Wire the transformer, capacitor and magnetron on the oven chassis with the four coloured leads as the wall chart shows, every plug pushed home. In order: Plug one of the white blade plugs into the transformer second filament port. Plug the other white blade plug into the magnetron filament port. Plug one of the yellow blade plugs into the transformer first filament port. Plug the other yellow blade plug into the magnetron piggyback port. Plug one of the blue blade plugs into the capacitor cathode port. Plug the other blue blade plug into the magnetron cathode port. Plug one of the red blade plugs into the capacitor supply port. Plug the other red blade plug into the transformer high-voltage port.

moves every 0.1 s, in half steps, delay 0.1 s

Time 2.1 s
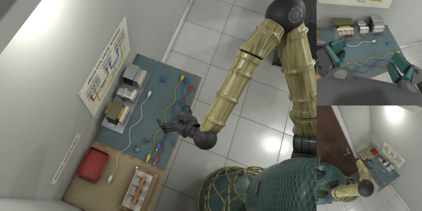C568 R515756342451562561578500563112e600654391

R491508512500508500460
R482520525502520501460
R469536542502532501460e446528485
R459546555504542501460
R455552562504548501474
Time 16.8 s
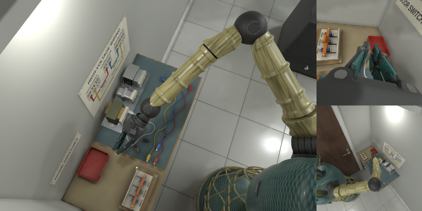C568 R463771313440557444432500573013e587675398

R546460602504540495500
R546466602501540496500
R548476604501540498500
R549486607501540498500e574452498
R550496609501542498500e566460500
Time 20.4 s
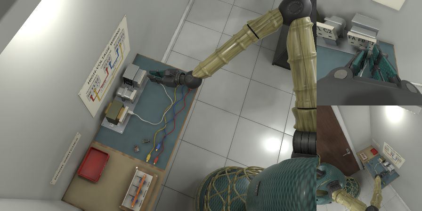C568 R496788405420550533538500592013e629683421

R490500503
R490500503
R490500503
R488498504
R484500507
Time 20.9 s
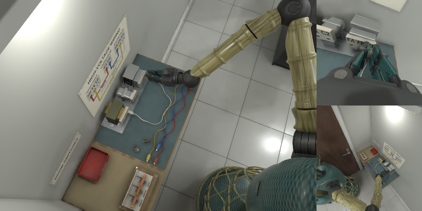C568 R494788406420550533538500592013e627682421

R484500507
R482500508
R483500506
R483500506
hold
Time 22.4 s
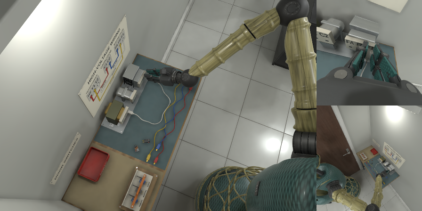C568 R493788407420550533538500592017e626682421

R500500500
hold
R502500501
R502500501
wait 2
R512484492
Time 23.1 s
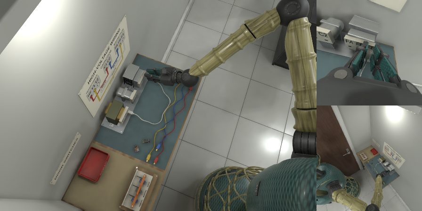C568 R493788407420550533538500592017e626683421

R524468482499498497500
R530460456500484496500e537462488
R523464430500470496500e537464488
R513478411498458493500e527474491
R503488398499450491500e513482494
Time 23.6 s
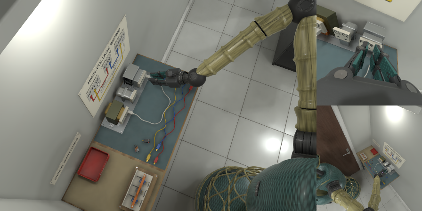C568 R499780395418553520524500597017e634676419

R500494395498446493500e500486494
R499494392498446493540e492490493
R499496390500444494540e486500497
R497500392501444496540
R497504392501444496500
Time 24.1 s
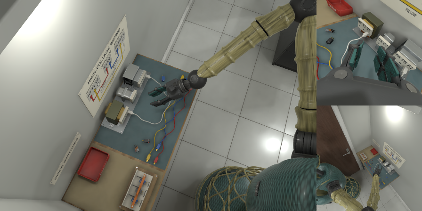C568 R499779367422558479474500597053e633673417

R497508392501446498500
R495512391499446502500
R492516392497446503500
R492520394497446503500
R491524391495448502500
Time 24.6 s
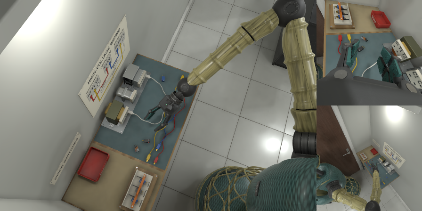C568 R497783335444559441428500569060e617683418

R491524391494450504500e423576505
R491526400494452504500
R491530424494464504500
R489532444494480504500
R493526467495492502500
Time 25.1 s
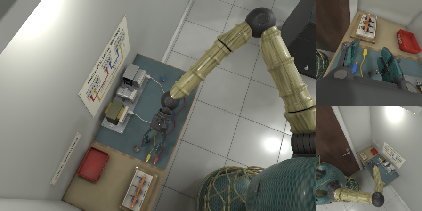C568 R495790312467555423408500540060e601696417

R497516486
R498506495
hold
hold
R501500498
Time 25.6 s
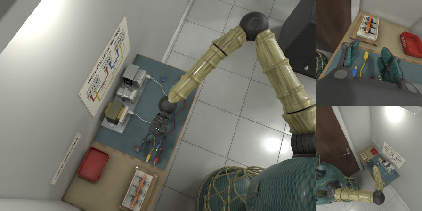C568 R495793309468553422408500538060e597701417

hold
hold
R498516493497498501468
R496532488496498500500
R494536487496498500500
R494530487497498503500
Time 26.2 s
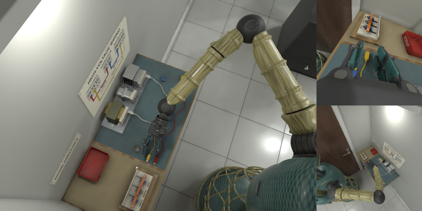C568 R494797308468551420407500537028e595706418

R497520490
R500510496
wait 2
R501502498
R503500499
hold
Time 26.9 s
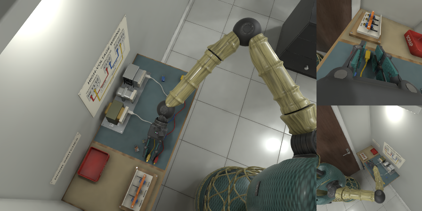C568 R494801306468550419407500536028e593711418

hold
R500500500501500498472
hold
R500500500500500500500
hold
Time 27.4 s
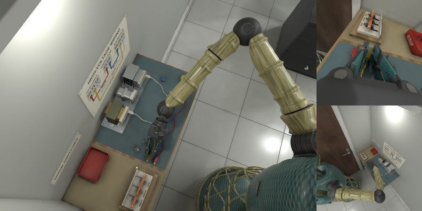C568 R494801306469550420407500536013e593711418

hold
hold
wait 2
R503478508500504500500
R508454518503510499500
R510430530505516498500
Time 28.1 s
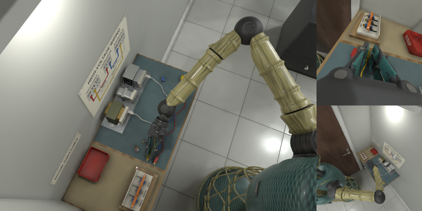C568 R494796308466551421408500540013e597706419

R510418536508522497500e555412498
R503416537506530496500
R494420536506538496500
R486426535507546494500
R480432535507552494500
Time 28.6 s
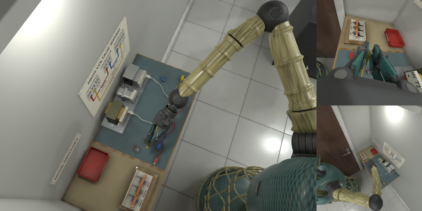C568 R494774319445556438425501566013e610679414

R477440536504556495500
R477450538504558495500
R475468542503560497500
R475486542501560498500e476424422
R475510542499560502500e456456436
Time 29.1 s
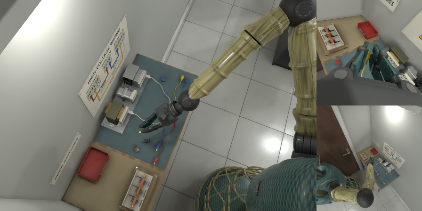C568 R488763329425559472465501594013e612655398

R475530542500560504500e438484450
R475550542502560507500e420512463
R477562543502560507500e406530466
R474572539503554508500e396544469
R466578538503546508500e394556470
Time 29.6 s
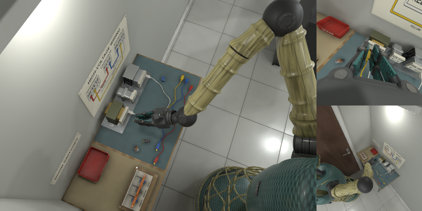C568 R482773341418555516519501598013e596653386

R462572531502532507500e412558479
R467558519502516505500
R477538508
R488520504
R494510500
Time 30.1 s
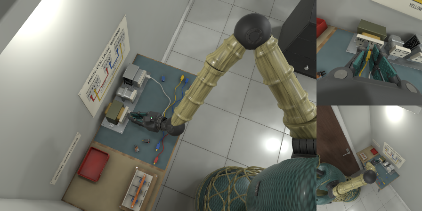C568 R474788348420550533538500592013e577665382

hold
hold
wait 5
R498498499
R494496500
R489496500
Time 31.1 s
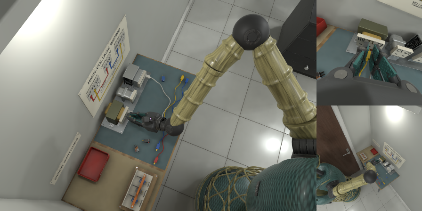C568 R473789348420550533538500593013e576666382

R489498502
R490500503
R492500503
R492498505
R490498505
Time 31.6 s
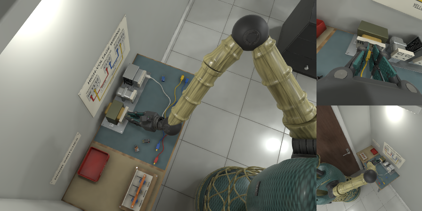C568 R471788348420551533538500593013e575667382

R487498506
R484498507
R482500508
R480500507
R483500506
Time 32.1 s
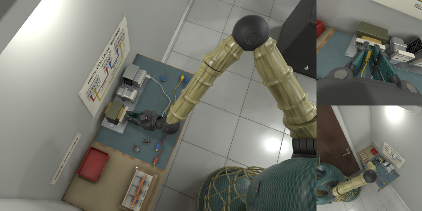C568 R469788349421552532538500593013e575667382

R483500506
hold
hold
R492500503
R497500501502500505510
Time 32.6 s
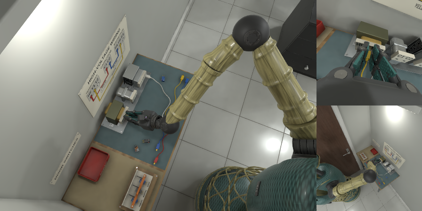C568 R469788349421552532538500593013e575666381

R500500500502500505504
R501500498
hold
R501500498
hold
hold
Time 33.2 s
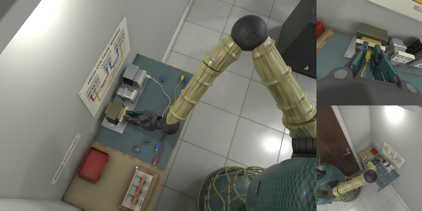C568 R469788349420550533538500593017e575667382

hold
hold
R513486494498500499500e509482493
R529470492499504497500e523466490
R548460504500514496500e531456486
R560464521498528495500e530454484
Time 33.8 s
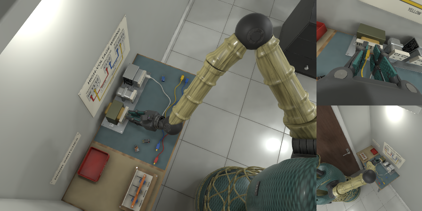C568 R475783349422551536542500591017e579661380

R565476542496542494500e522460481
R568490556495550492500e515470482
R570496563494554493500e511478487
R569496565496556494540e509484493
R571498566496556494540
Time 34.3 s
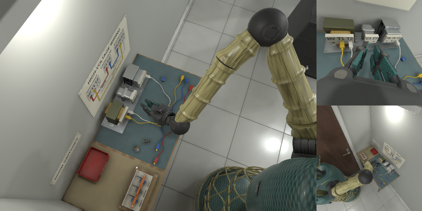C568 R492779362444557560574501568017e584654378

R570500568497556497537
R570504568499556497500
R568508567499556497500
R568512569501556498500
R569516572503556499500
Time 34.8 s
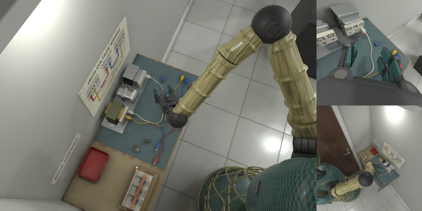C568 R510780380481560578597501523060e587654380

R566520573504554500500
R564524572505554498500
R565526570505552498500
R560526566507548498500
R544528553507534498500
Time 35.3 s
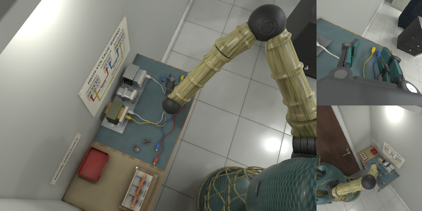C568 R529786400521556580597500475060e587660387

R528532539505518498500
R513524522503508497500
R506514511
hold
hold
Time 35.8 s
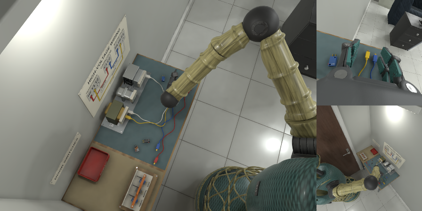C568 R534792408532553578593500462060e585666391

hold
hold
hold
R499498497
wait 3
R504516506503500499460
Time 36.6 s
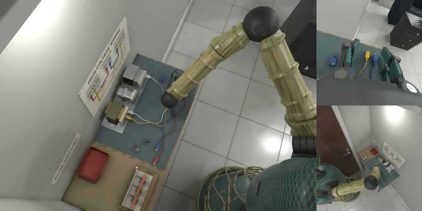C568 R534792407532553578593500463060e585666390

R508532514504500500460
R509536514504498500460
R510530513504498500500
R508518507
R503508503501500498500
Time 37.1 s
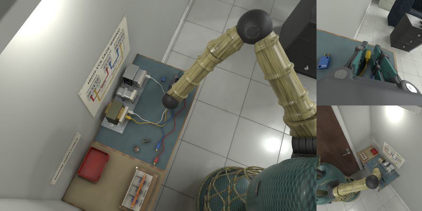C568 R536799411531550581593501463019e581671391

hold
hold
R502506501500500500490
R500506500500500500490
R499506502500500500491
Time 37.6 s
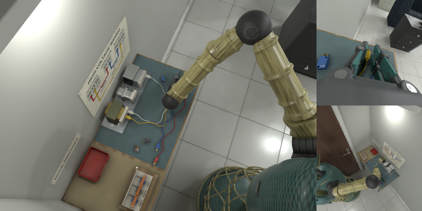C568 R536799410532550581593500463013e581671391

R499506502500500500493
R499506502500500500493
R499506502500500500493
hold
hold
R496484494497494501500
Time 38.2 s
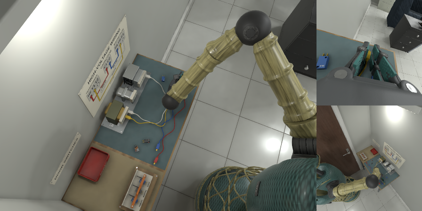C568 R536799410532549581593500463013e580671391

R491460484495490502500
R486432471493484502500
R481414465493478502500
R474408468493468502500
R467412474493458502500
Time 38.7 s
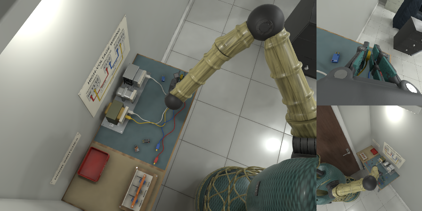C568 R532784404519554582598500478013e593657388

R462420483493452502500
R459428489496446500500
R459440490496442500500
R457452490496442500500
R454472491497442501500
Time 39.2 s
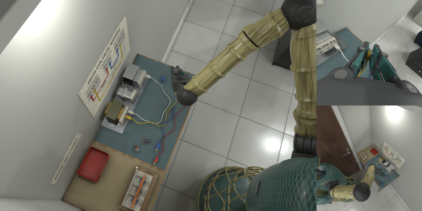C568 R521765400479559578597500526013e615647391

R454492491502440501500
R454514491505440504500
R455534489504442506500
R457552490504442506500
R456564492505444508500
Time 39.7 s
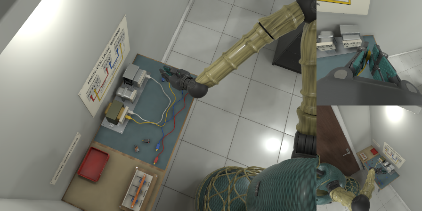C568 R509767397440557557569500573013e626656404

R452572496505450508500
R452576501503458508500e498594561
R457566507502474507500e487578544
R469550509500488504500e479556526
R480530507501496503500e480532512
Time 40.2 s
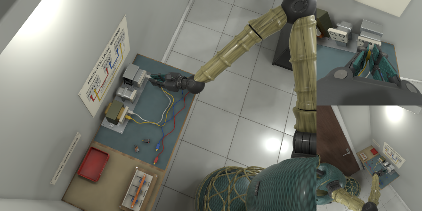C568 R498783397421551534539500592013e625674416

R490516505
hold
hold
R500500500
hold
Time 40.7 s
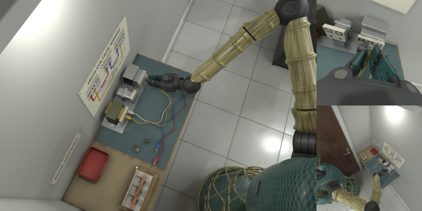C568 R495788398420550533538500593013e623678418

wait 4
R496500499
R493502502
R490502503
R490500503
R490500503
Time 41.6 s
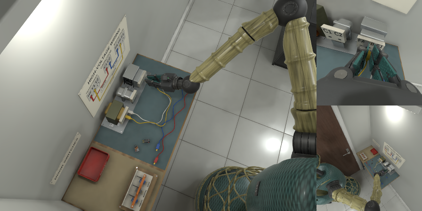C568 R493788399420550533538500593013e621679418

R490500503
R490498503
R490498503
R488498504
R485498505
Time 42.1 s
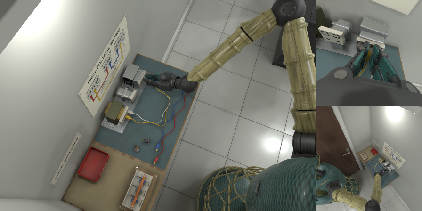C568 R491788400420550533538500593013e619678417

R484498507
R482498508
R479500509
R485498505
hold
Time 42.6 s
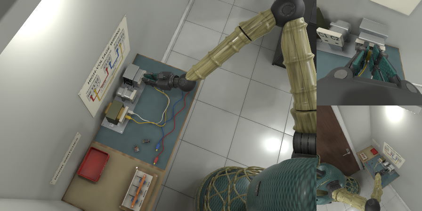C568 R490788400421552532538500593013e618678416

hold
R492498503
R498500499502502505510
R498500499500502504504
R499500497
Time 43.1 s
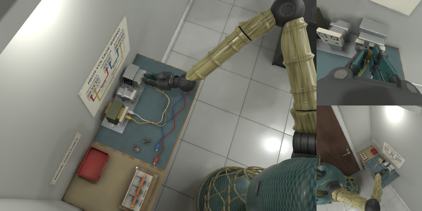C568 R489788400420551533538500592016e618678416

hold
hold
hold
hold
hold
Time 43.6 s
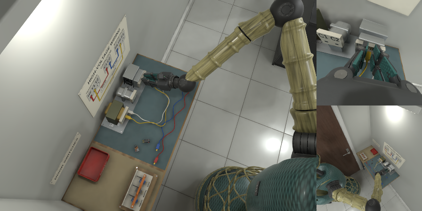C568 R489788400420550533539500592017e619679417

R514482492
R528466483499496497500e531464491
R536460458500482496500
R535466432500466494500
R527478418499452491500
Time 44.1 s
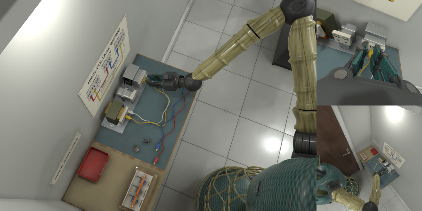C568 R495781394418552526530500595017e625674416

R519488411499444491500
R517494406499440491500
R518496404500438494540
R520498405500438494540
R520504405500438496540
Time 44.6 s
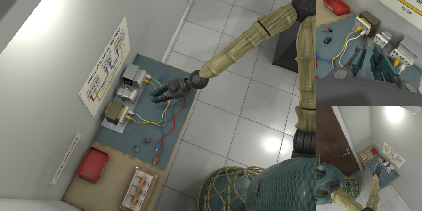C568 R501779369421558482478499597027e635672417

R516510403501438498522
R516516403500440500500
R513520404497440503500
R513524404496440505500e462584531
R512528408494440504500
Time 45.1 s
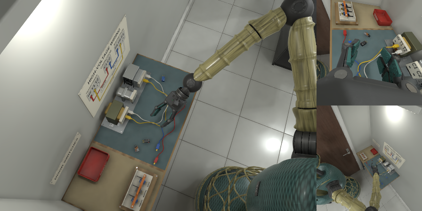C568 R505783343442558443429500571060e630682422

R511530410494444504500
R505532427494458504500
R499534446495474502500
R498526467495488502500
R498516484
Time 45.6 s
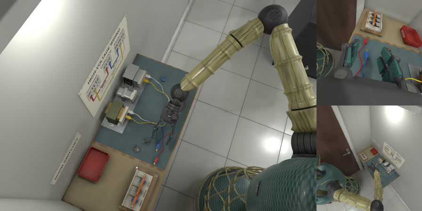C568 R507791323467554423408500539060e615699424

hold
R499502497
hold
hold
R496514494497496501460
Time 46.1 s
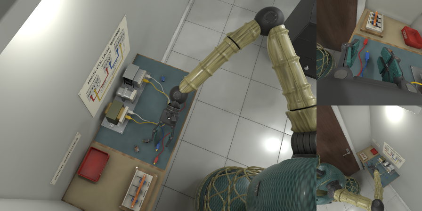C568 R507793322467553422408500539060e614702424

R492530488496492500460
R490538487496492500465
R491530490496492500500
R497518492
R498508495499498502500
